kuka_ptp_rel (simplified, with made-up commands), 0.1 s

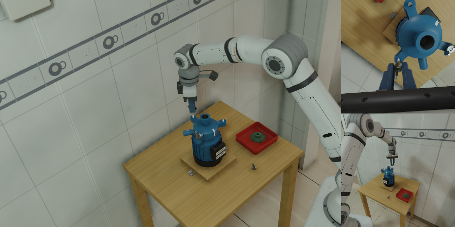R joints 10 36 80 0 65 -39, 666 -106 240, 0 0 -100, -49 87 0, 14. Torso joints 475. Base. Camera 43 847 1210, 46 -60 -65, -85 -52 -11

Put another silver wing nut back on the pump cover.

PTP_REL {A1 -0.06, A2 0.26, A3 0.30, A4 -0.15, A5 -0.62, A6 -0.15}
GRIP(0.0)
